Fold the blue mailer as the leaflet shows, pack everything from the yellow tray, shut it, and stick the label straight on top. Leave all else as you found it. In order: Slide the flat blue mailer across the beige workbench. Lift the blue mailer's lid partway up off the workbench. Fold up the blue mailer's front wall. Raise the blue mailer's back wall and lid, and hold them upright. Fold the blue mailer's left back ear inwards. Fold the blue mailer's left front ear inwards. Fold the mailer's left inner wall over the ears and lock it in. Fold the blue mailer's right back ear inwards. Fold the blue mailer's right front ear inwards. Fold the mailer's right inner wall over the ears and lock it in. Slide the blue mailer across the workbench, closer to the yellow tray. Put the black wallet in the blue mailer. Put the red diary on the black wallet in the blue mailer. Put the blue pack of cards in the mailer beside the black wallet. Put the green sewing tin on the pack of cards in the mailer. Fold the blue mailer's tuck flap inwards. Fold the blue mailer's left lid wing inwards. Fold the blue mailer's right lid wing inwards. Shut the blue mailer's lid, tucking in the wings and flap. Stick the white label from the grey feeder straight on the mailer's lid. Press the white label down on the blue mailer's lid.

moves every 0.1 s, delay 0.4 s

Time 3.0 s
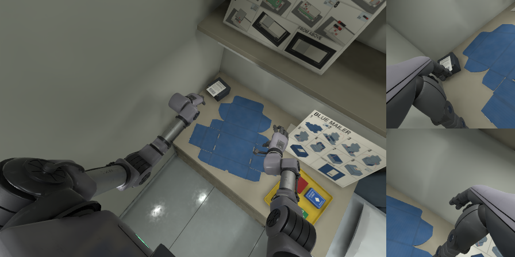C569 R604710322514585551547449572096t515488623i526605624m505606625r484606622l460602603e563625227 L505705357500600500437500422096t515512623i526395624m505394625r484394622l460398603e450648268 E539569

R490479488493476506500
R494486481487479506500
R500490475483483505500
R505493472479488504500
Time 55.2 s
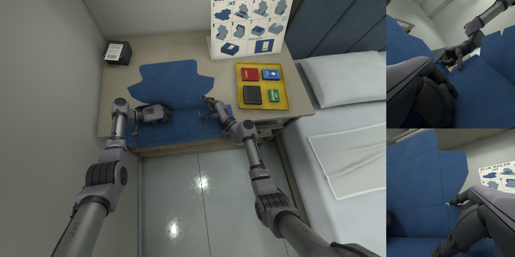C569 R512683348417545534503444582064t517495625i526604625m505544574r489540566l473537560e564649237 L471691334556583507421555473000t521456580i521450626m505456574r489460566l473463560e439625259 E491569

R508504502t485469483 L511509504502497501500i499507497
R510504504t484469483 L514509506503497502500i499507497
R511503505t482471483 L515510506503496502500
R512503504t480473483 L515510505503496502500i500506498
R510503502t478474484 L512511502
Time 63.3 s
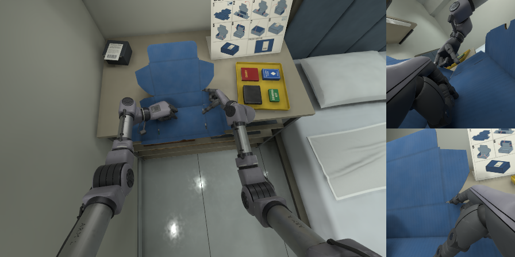C569 R515681356423563512507489599073t514488623i526607624m505544574r489540566l473537560e553646246 L478690339554583516422556471000t521456580i520454624m505456574r489460566l473463560e443626258 E491569

R502506488519497502500
R501506490517498502500i500500499 Li500499500
R501506491515498502500
R500505494510499501500i500501499
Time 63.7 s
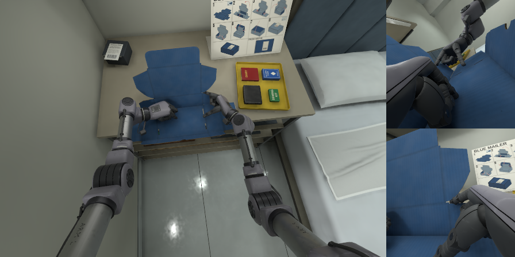C569 R516682352421555525504463593073t515488623i526607624m505544574r489540566l473537560e559648238 L478690339554583516422556471000t521456580i520454624m505456574r489460566l473463560e443626258 E491569

hold
R498504497t492496498i500504498
Rt491496498
Rt490495498i501505498 L502507495
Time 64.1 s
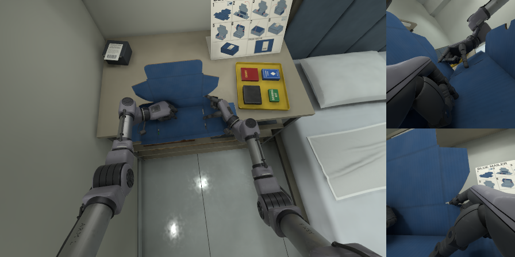C569 R517683349418546534503443582068t521491624i526604625m505544574r489540566l473537560e566648238 L478691339554583515422556471000t521456580i520455624m505456574r489460566l473463560e443626258 E491569

Rt488494497i500506497 L501498491i500499501
Rt487494497 L501488486
Rt486494497 L498477482499499501500
Rt485493496i501506497 L490466481498496502500
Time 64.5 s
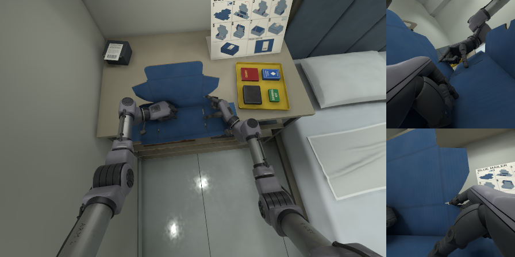C569 R517683349418546535503443582068t521491624i526604625m505544574r489540566l473537560e567648238 L478691339554583515422556471000t521456580i520454624m505456574r489460566l473463560e443626258 E491569

Rt485492496i501507497 L483463480495493504500
Rt484492495 L478466484492490507500
Rt483492495i501507496 L476470491490488508500
Rt482490494 L475472496490487509500
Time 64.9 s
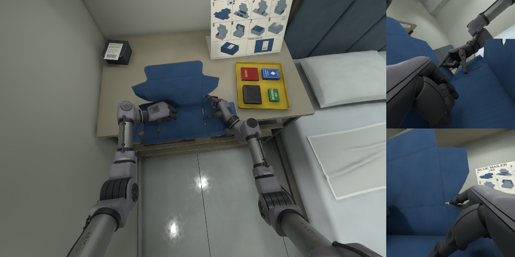C569 R517683349418546534503444583068t520491624i526605625m505544574r489540566l473537560e567648238 L478684335552584515422554469000t521456580i520453624m505456574r489460566l473463560e445635248 E491569

Rt481489494i501507496 L476475496490487508500
Rt481489493i501508496 L476480497490486506500
Rt480489493 L476486498490485503500
L476493499491484501500
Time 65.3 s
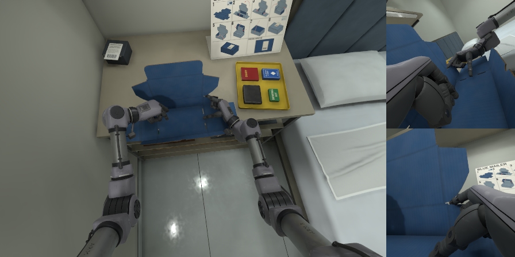C569 R517683349418546534503444583068t520491624i526605624m505544574r489540566l473537560e567648238 L468671329542590513423542452000t521456580i520453624m505456574r489460566l473463560e446643236 E491569

Ri501509496 L476497500492483500500
Rt481491494 L477499500492483499500
L476500500492483499500
Rt481492494i501509495 L477500500493483499500
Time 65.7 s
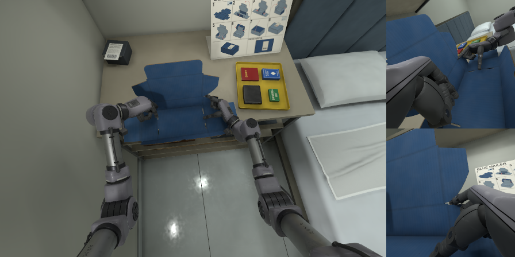C569 R517682349418546534504445583069t519490624i526605624m505544574r489540566l473537560e567648238 L458663328533594507432529432000t521456580i520453624m505456574r489460566l473463560e445643235 E491569

L478500500493483499500
Rt481492494 L479499500493485499500
Rt482493494 L484499500494489499500
L491500500497494500500
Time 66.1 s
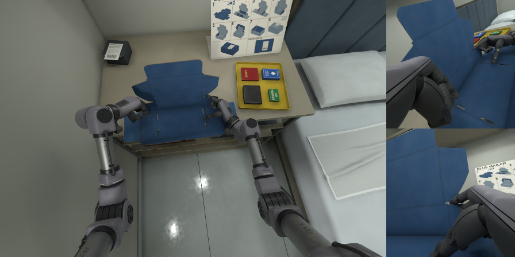C569 R517682349418546534504445583069t519491624i526606624m505544574r489540566l473537560e567648238 L449662329533594505451521415000t521456580i520453624m505456574r489460566l473463560e440644232 E491569

hold
Rt482493495i501508496
Rt482493495 L501500499
Rt482494495 Lt500500501i500498501
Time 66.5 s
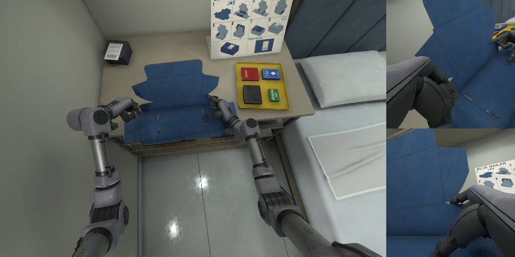C569 R517683349418546534504445583069t519492624i526607624m505544574r489540566l473537560e567648238 L441662329534594503469514406000t521456580i520453624m505456574r489460566l473463560e437644231 E491569

Lt500499511i501486504
Ri501507496 Lt498512534i503466505
Lt495539542i504458502
Lt495551531i504461498
Lt497543512i503472495
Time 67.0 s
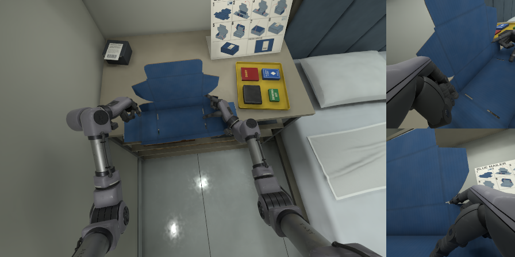C569 R517683349418545534504445583068t519492624i526607624m505544574r489540566l473537560e567648238 L441662329533594503469514406000t521456580i520453625m505456574r489460566l473463560e437644231 E491569

Ri501506496 Lt499525500
Ri501506497
Lt500505499
Ri501506497
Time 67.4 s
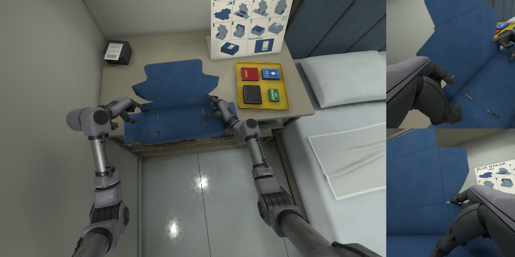C569 R516683349418545534504445583068t518493624i526608624m505544574r489540566l473537560e567648238 L441662329533594503469514406037t516487624i524413629m505456574r489460566l473463560e437644231 E491569

Ri501505497
L493504499497497497500
L483510498493493494500
L475514498491491492500
L473516498490490491500
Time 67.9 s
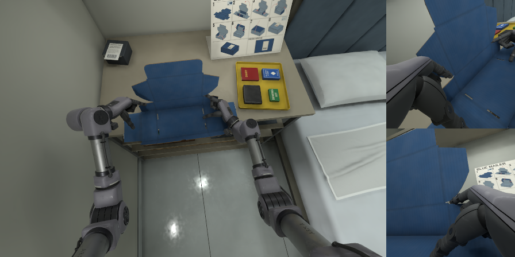C569 R516683349418545534504445583068t518493624i526607624m505544574r489540566l473537560e567648238 L441662329533594503469514406069t515512623i525399626m505456574r489460566l473463560e437644231 E491569

L472519499488489490500
L475521502489490489500
L482526512491491488500
L492531524493493487500
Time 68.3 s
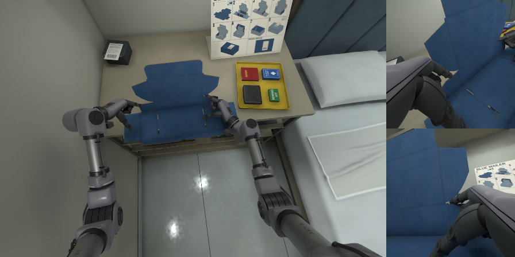C569 R516683349418545535505445583068t518493624i526607624m505544574r489540566l473537560e567648238 L436665328540592498477508403070t515512623i525399626m505456574r489460566l473463560e432643230 E491569

L510529523495495489500
L527523513497497493500
L536515491
R501504497 L535507472
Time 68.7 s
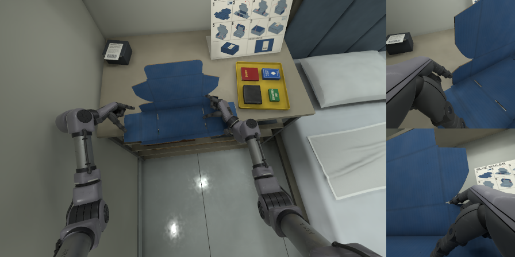C569 R516683349418545535505445583067t518493624i526607624m505544574r489540566l473537560e567648238 L426674330555583491491495400070t515512623i525399626m505456574r489460566l473463560e423639233 E491569

L536503467i501496499
L542501475i501496499
L548503490504501496500i501496499
Ri501507496 L548506503508501492500
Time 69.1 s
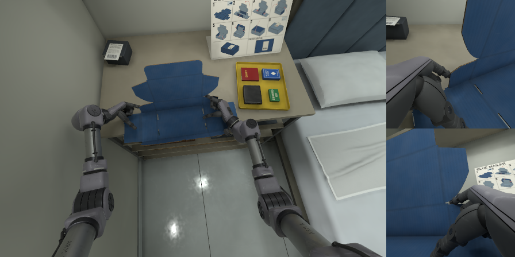C569 R516683349418545535505445583068t518492624i526606624m505544574r489540566l473537560e567648238 L434683335564576490495491401070t515512623i525399626m505456574r489460566l473463560e428638239 E491569

L540507515511500492500
Rt483493495 L532507524512500494500
L518504520509500498500
L507502510
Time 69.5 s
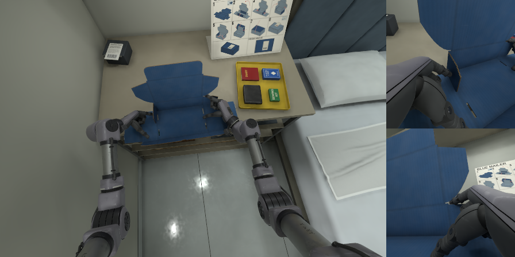C569 R516683349418545534504444583067t518493624i526606624m505544574r489540566l473537560e567648238 L451684325565576492496493400072t515512623i526395624m505456574r489460566l473463560e440646227 E491569

L494499493497500501500
L483496479491500501500
L471493475489500505500
L464492480489501509500
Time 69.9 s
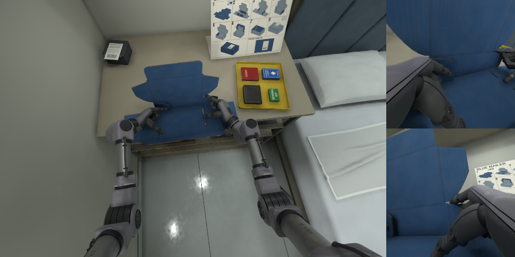C569 R516683349418545535504445583067t518494624i526607624m505544574r489540566l473537560e567648238 L464686333571570502495508400072t515512623i526395624m505456574r489460566l473463560e447646229 E491569

L459489487494504511500i500501500
L456486489501508510500
L461482489505510510500
L472478490507511510500
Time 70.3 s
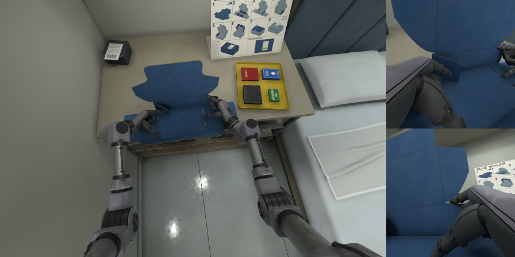C569 R516683349418545535505445583066t518494624i526607624m505544574r489540566l473537560e567648238 L458685327569573496495499400072t515512623i526394624m505456574r489460566l473463560e444647226 E491569

L481475491508512510500
L484474489508512510500
L490479484508512510500
L497487476508512510500
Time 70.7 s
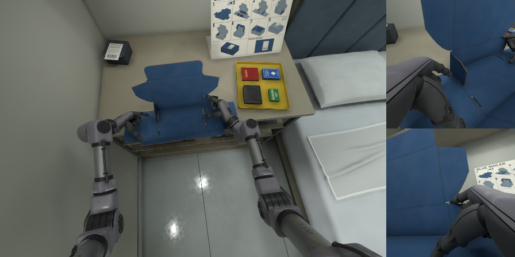C569 R516683349418545535505445583066t517494624i526607624m505544574r489540566l473537560e567648238 L441679322556582490487496401072t515512623i526395624m505456574r489460566l473463560e432645225 E491569

L502495468509512510500
L505499463509511510500
L506501461509511510500
Ri501506497 L506501461508511510500
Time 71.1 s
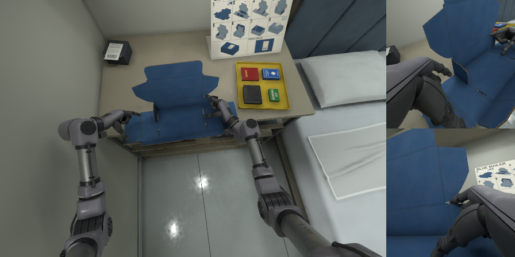C569 R516683349418545535504445583067t518494624i526607624m505544574r489540566l473537560e567648238 L433669317542590492471505404072t515512623i526395624m505456574r489460566l473463560e425645222 E491569

L506502461508511510500
L506502461508511510500
L505508464508512510500
L504515470508513509500
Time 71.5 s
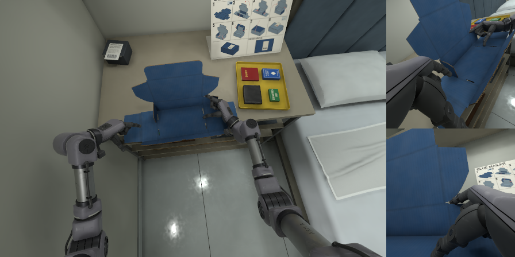C569 R516683349418545535504445583066t518494624i526607624m505544574r489540566l473537560e567648238 L434668304527596498455511412072t515512623i526395624m505456574r489460566l473463560e423647208 E491569

L501525481506513507500
L499531492504511505500
L499526499503507502500
hold
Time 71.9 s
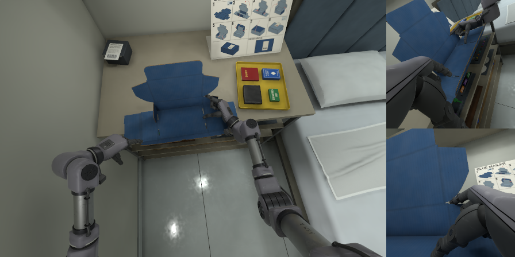C569 R516683349418545535505445583066t518494624i526607624m505544574r489540566l473537560e567648238 L436669288513599507439514422072t515512623i526395624m505456574r489460566l473463560e423647191 E491569

L500503500500501500500
hold
hold
hold
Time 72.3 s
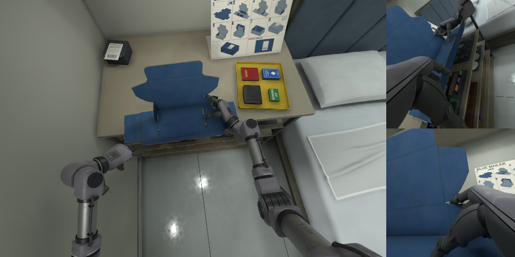C569 R516683349418545535504444583066t518494624i526607624m505544574r489540566l473537560e567648238 L435680284507599513427514433072t515512623i526395624m505456574r489460566l473463560e424647184 E491569

hold
hold
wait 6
Ri501506497 L500500499
hold
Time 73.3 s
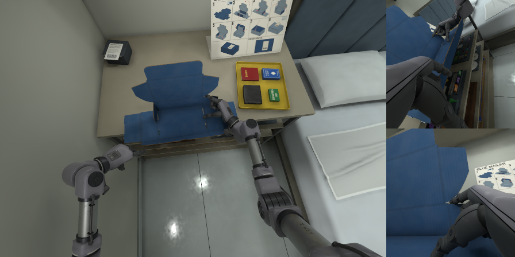C569 R516683349418545535505445583066t518494624i526607624m505544574r489540566l473537560e567648238 L435681284507599513427514433072t515512623i526395624m505456574r489460566l473463560e424647185 E491569

L500502502500501499500
L499510514500503496500
L497515527501506494500
L496510539500509495500
L498500543499511498500
L506492545498512500500
L515488540496512502500
L528489530494512501500
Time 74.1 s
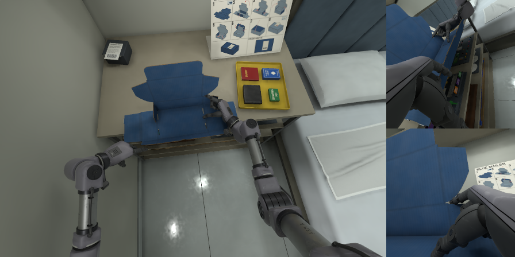C569 R516683349418545535505444583066t518494624i526606624m505544574r489540566l473537560e567648238 L435684290512598513425518437072t515512623i526395624m505456574r489460566l473463560e423648191 E491569

L536491521492512500500
L534495510491511498500
L525498503492509497500i501496498
L513500499495505498500
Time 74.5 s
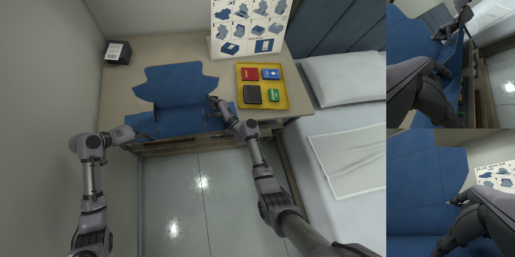C569 R516683349418545535505445583066t518494624i526606624m505544574r489540566l473537560e567648238 L436683305515598509417518448071t515512623i526397625m505456574r489460566l473463560e428647216 E491569

L503501498499501500500i500499499
L488501498504495502500i500501501
L476502497507490502500i500504502
L469504494506487499500i500506502
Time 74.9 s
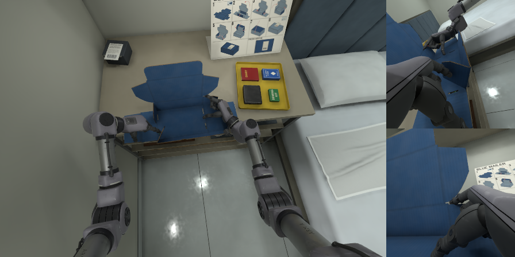C569 R516683349418545535505444583066t518494624i526606624m505544574r489540566l473537560e567648238 L448680312517598496409514460070t515512623i526398625m505456574r489460566l473463560e439644231 E491569

L468507491505484496500i500507502
L474509488504483494500i500498500
L483510486504484492500i501494499
L491509485505485490500
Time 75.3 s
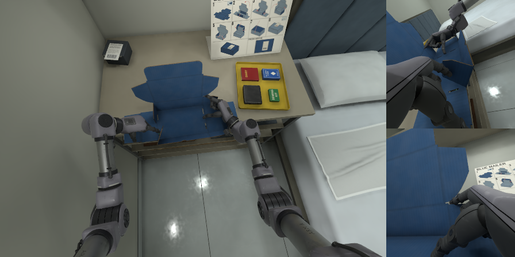C569 R516683349418545535504444583066t517494624i526606624m505544574r489540566l473537560e567648238 L446680312516599499411514457071t515512623i526397625m505456574r489460566l473463560e436645228 E491569

L496509483506485490500
Ri501507496 L499509483506485490500
L500509483506485490500
L499508484506485490500
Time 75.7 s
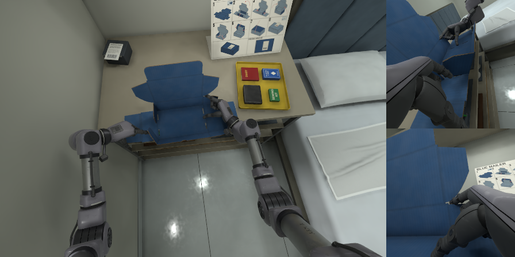C569 R516683349418545535504444583066t517494624i526606624m505544574r489540566l473537560e567648238 L436683308523597509423523440070t515512623i526398626m505456574r489460566l473463560e424647214 E491569

L499508484506486490500
L499509484506486489500
L500509483506486489500
L500509483506485490500
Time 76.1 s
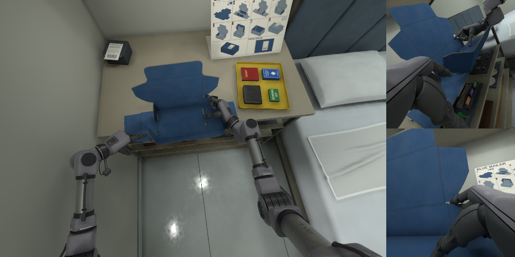C569 R516683349418545535504444583066t517494624i526606624m505544574r489540566l473537560e567648238 L435686302533592523442539428071t515512623i526396625m505456574r489460566l473463560e419647196 E491569

L500509484506486490500
L500512485507486490500
L500515487507487490500
L502522492508490491500
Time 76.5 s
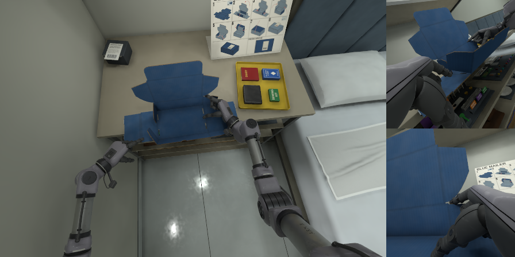C569 R516683349418545534504445583066t517494624i526607624m505544574r489540566l473537560e567648238 L434689296540584537465552422071t515512623i526396625m505456574r489460566l473463560e418645182 E491569

L502526498510492492500
L501529502512493492500
L501530503513493491500
L500528507513493492500
